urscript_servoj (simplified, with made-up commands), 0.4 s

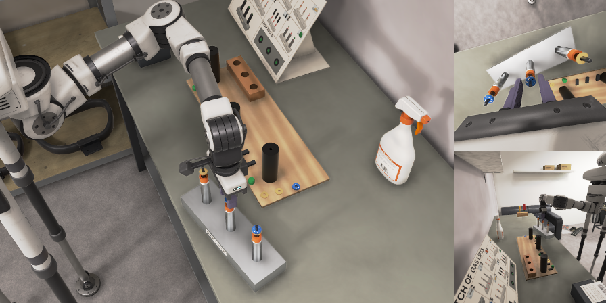R joints -15 101 88 113 79 88 83, 570 -305 181, 0 1 -100, 2 100 1, 32. Torso joints 654. Base. Camera 318 -953 1209, 23 58 -78, 91 -42 -4
servoj([-0.2539, 1.7679, 1.5280, 1.9744, 1.3707, 1.5376, 1.4405])
rq_move(182)
set_torso([0.654])
set_base([0.000, 0.000, 0.0000])

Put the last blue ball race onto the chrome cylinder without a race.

servoj([-0.2607, 1.7945, 1.4874, 1.9444, 1.3304, 1.5706, 1.4689])
set_base([0.000, 0.000, 0.0001])
